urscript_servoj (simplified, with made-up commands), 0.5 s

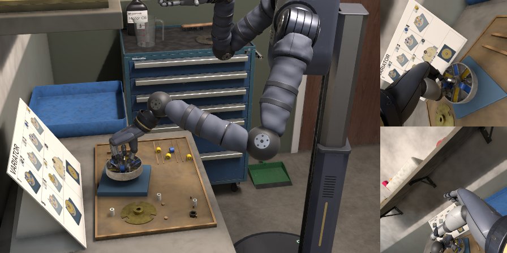R joints 41 13 -36 143 16 -72 106, 426 53 1418, 21 97 -11, 96 -19 19, 96, tips 15 -12 123, 21 106 124, 4 106 125, -13 107 122, -28 104 102. L joints 14 35 -13 101 13 -71 20, 558 367 994, 3 22 -98, -99 -9 -5, 2, tips 15 -35 124, 16 -59 125, 6 -45 63, -10 -43 56, -22 -42 51. Torso joints 879. Camera 218 1548 1769, 10 -88 -47, -99 -11 0
right: servoj([0.7158, 0.2276, -0.6267, 2.4927, 0.2840, -1.2604, 1.8472])
right: rq_move(0)
right: set_thumb([0.015, -0.012, 0.123])
right: set_index([0.021, 0.106, 0.124])
right: set_middle([0.004, 0.106, 0.125])
right: set_ring([-0.013, 0.107, 0.122])
right: set_little([-0.028, 0.104, 0.102])
left: servoj([0.2374, 0.6150, -0.2324, 1.7675, 0.2235, -1.2467, 0.3546])
left: rq_move(250)
left: set_thumb([0.015, -0.035, 0.124])
left: set_index([0.016, -0.059, 0.125])
left: set_middle([0.006, -0.045, 0.063])
left: set_ring([-0.010, -0.043, 0.056])
left: set_little([-0.022, -0.042, 0.051])
set_torso([0.879])

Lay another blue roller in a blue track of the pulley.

left: servoj([0.2403, 0.6090, -0.2369, 1.7487, 0.2184, -1.2313, 0.3532])
left: rq_move(255)
left: set_thumb([0.017, -0.047, 0.120])
left: set_index([0.017, -0.049, 0.122])
left: set_ring([-0.010, -0.044, 0.056])
